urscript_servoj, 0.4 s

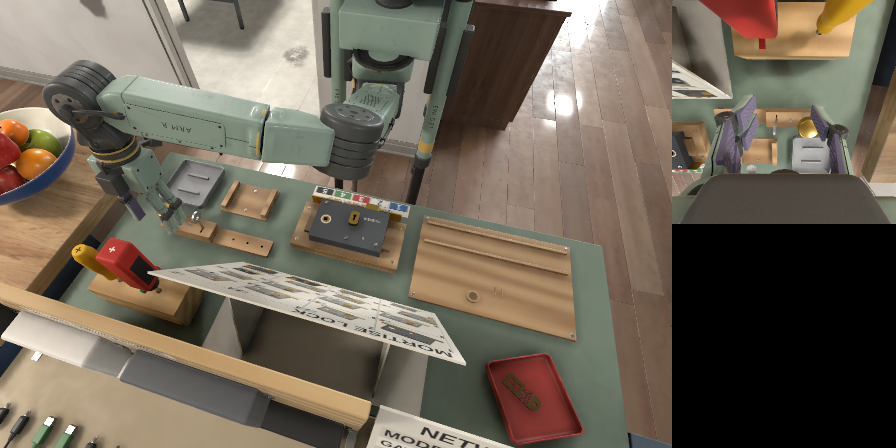R joints -8 114 80 83 75 101 101, 680 -329 155, 14 1 -99, 0 -100 -1, 70. Torso joints 603. Base. Camera 931 109 687, -51 -17 -84, -28 96 -2
servoj([-0.1310, 1.9893, 1.4032, 1.4509, 1.3039, 1.7546, 1.7708])
rq_move(107)
set_torso([0.603])
set_base([0.000, 0.000, 0.0000])

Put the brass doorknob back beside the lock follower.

servoj([-0.0225, 1.9341, 1.4297, 1.4605, 1.2384, 1.7482, 1.6485])
